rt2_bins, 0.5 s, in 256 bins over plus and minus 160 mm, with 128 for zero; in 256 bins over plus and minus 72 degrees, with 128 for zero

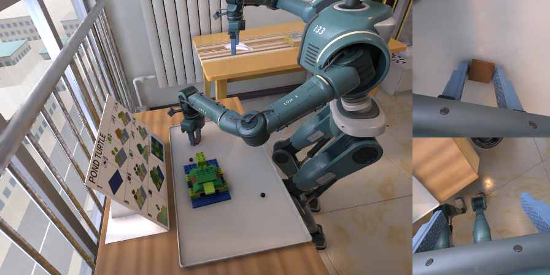R 420 -220 255, 0 0 -100, 0 -100 0, 110. L 543 168 17, -1 0 -100, -25 -97 0, 38. Base. Camera 286 943 700, 20 -74 -64, -98 -19 -8

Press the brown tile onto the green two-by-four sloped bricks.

0 128 128 128 128 128 128 0 127 129 136 128 128 131 255 128 128 128
